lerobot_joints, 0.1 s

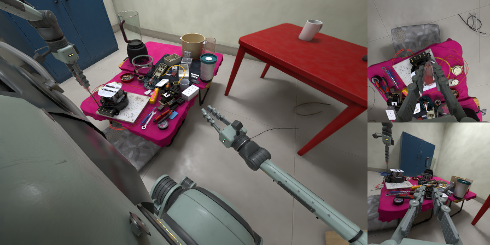R joints 42 20 -85 88 -144 -13 -171, 498 224 176, 29 96 0, 96 -29 0, 20. L joints 8 112 -58 73 133 -56 145, 268 759 203, 1 0 -100, -16 99 0, 20. Torso joints 21. Camera 127 48 605, 48 39 -78, 63 -78 0
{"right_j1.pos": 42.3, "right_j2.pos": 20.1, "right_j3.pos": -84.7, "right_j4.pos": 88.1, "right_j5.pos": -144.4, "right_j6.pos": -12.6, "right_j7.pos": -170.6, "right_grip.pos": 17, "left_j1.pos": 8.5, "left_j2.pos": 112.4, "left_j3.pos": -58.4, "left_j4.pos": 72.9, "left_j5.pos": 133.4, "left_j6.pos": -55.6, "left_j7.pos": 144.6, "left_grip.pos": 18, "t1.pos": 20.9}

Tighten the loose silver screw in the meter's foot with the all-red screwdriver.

{"right_j1.pos": 42.3, "right_j2.pos": 20.1, "right_j3.pos": -84.7, "right_j4.pos": 88.1, "right_j5.pos": -144.4, "right_j6.pos": -12.5, "right_j7.pos": -170.6, "right_grip.pos": 17, "left_j1.pos": 8.6, "left_j2.pos": 112.4, "left_j3.pos": -58.4, "left_j4.pos": 73.0, "left_j5.pos": 133.6, "left_j6.pos": -55.8, "left_j7.pos": 144.6, "left_grip.pos": 0, "t1.pos": 20.9}
